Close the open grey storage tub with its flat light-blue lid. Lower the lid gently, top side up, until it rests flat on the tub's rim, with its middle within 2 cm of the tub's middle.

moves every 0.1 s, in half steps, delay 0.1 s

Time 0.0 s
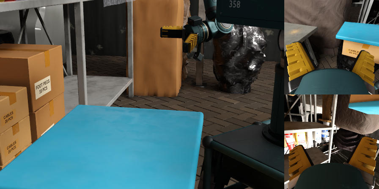C516 R526542548414516452551526418087e555456601 L590539368403516482485519597087e665455355

hold
R500506500 L500506500
R500520500e500520500 L500520500e500520500
R500536500e500536500 L500536500e500536500
R500546500e500548500 L500548500e500546500
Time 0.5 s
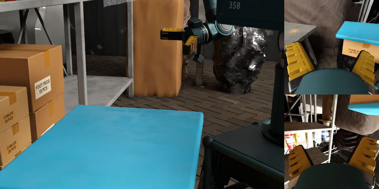C516 R526547548414516452551526418087e555460601 L590545368403516482485519597087e665459355

R500546500e500548500 L500548500e500548500
R500540500e500540500 L500540500e500540500
R500526500e500526500 L500524500e502526502
Le498508500
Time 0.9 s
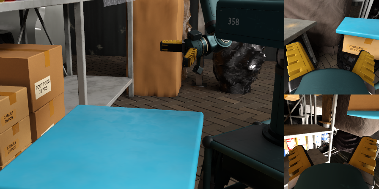C516 R526555548414516452551526418087e555468601 L590552368403515482485519597087e665468355

hold
hold
hold
L500502500
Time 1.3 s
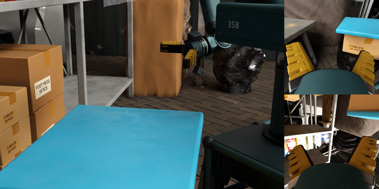C516 R526554548414516452551526418087e555468601 L590552368403515482485519597087e665467355

R498502496502498502500
R495504487503496506500
R490506477507490511500
R485510464513486515500
R482514456516482520496
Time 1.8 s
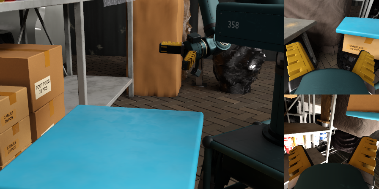C516 R525555545416513448553532422087e553472600 L590552368403516482485519597087e665468355

R483516452518480522500
R483516450518478524494
R483516450518478524500
R481516450518478524497
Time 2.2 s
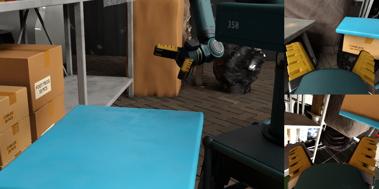C516 R520559533423506436557553437081e547479598 L590552368403516482485519597087e665468355

R481516450518478524500
R483516452518478524497e473522487
R483516452518478524500
R483516452518478524500
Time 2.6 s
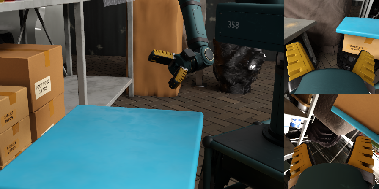C516 R517562524432503426555568452078e541485595 L590552368403516482485519597087e665468355

R483516452520478524500
R483518452520478524496
R484516456518480522500
R484516454518480522497
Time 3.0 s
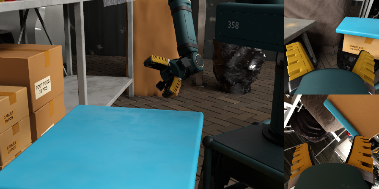C516 R512566513446503416547584473074e533488591 L590552368403516482485519597087e665468355

R484516454518478524500e468512479
R483516452518478524497e468512477
R482516454518478524500
R484516454518478524497
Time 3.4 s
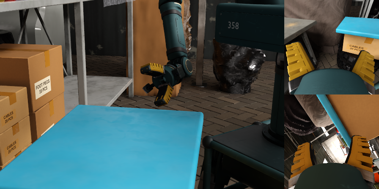C516 R509569503459506409535593491070e526491586 L590552368403516482485519597087e665467355

R482518454520478524500
R482518454520480524500
R482518454518478524500
R485518452516478524495
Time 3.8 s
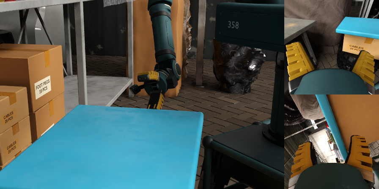C516 R506573495470512405519598506068e518492579 L590552368403516482485519597087e665468355

R485518452516482522500e473510471
R484518454510486517500e480518474
R488516459501492510500
R493510467
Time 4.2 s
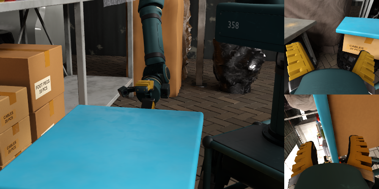C516 R502577484480516403504599516065e513496573 L590552368403516482485519597087e665468355

R497504486498500502500
R500500496500500500497
R500500500500500500500
hold
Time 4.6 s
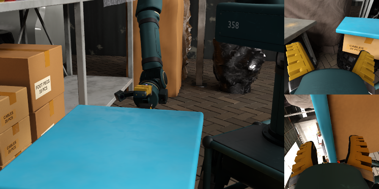C516 R502577482480515403503599515065e512497572 L590552368403516482485519597087e665468355

hold
hold
hold
R497500486494500501494
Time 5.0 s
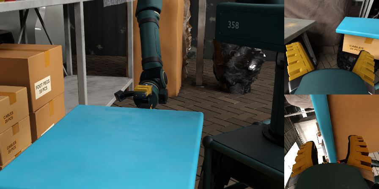C516 R502577482480515403503599515063e512497572 L590552368403516482485519597087e665468355

R495498469488500503489
R494496459486500503500
R494496457484500502495
R494498463486500503500
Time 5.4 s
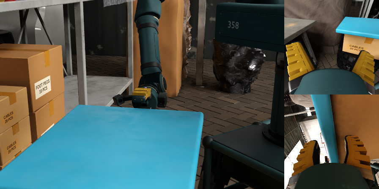C516 R500577473480504402501600504050e511503568 L590552368403516482485519597087e665468355

R497498472490500501500
R497498486494500501500
hold
R500500500
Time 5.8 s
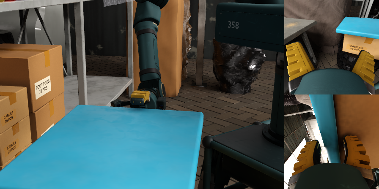C516 R500576471480500402500600500050e511506565 L590552368403516482485519597087e665468355

R502500500500500500460
R500500500500500500460
R500500500500500500460
R500500500500500500460
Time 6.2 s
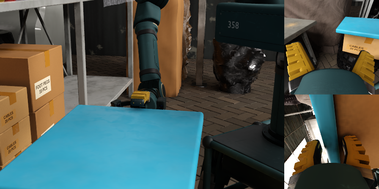C516 R500576471480500402500600500029e511506565 L590552368403516482485519597087e665468355

R500500498500500500472
hold
R500500500
R503500514
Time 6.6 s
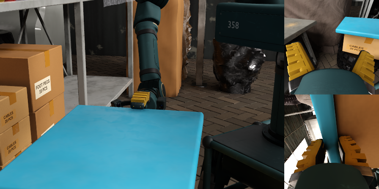C516 R500576471480500402500600500027e511506565 L590552368403516482485519597087e665468355

R505500529
R506500537e512490521
R507500535500500500521
R504500522
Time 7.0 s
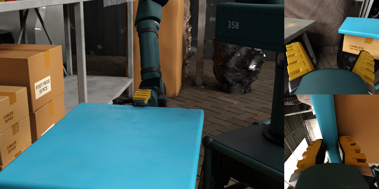C516 R501576477480500402500600500027e513504569 L590552368403516482485519597087e665468355

hold
hold
hold
hold
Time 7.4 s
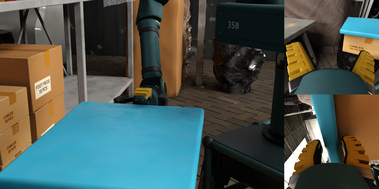C516 R501576479480500402500600500044e513504569 L590552368403516482485519597087e665468355

R500500496
R498500484
R495500471
R493500467
